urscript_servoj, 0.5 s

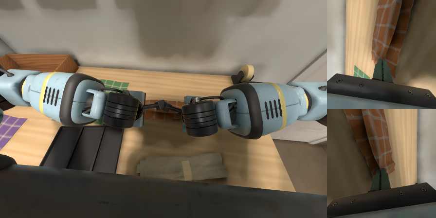R joints 117 25 -99 127 45 -94 15, 472 -66 38, 60 -2 -80, 80 -1 60, 2. L joints 117 36 -99 133 44 -89 9, 474 112 41, 59 -2 -80, -80 1 -59, 2. Torso joints 339. Base. Head 5 55. Camera 208 6 428, 57 5 -82, 9 -100 0
servoj([2.0479, 0.4360, -1.7257, 2.2248, 0.7777, -1.6426, 0.2562]) # right
rq_move(250) # right
servoj([2.0507, 0.6209, -1.7226, 2.3132, 0.7623, -1.5522, 0.1611]) # left
rq_move(250) # left
set_torso([0.339])
set_base([0.000, 0.000, 0.0000])
set_head([0.0873, 0.9605])

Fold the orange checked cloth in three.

servoj([2.0385, 0.4247, -1.7680, 2.2499, 0.7178, -1.6548, 0.3053]) # right
rq_move(251) # right
servoj([2.0256, 0.6159, -1.7533, 2.3377, 0.6846, -1.5716, 0.1970]) # left
set_base([0.000, 0.000, 0.0001])
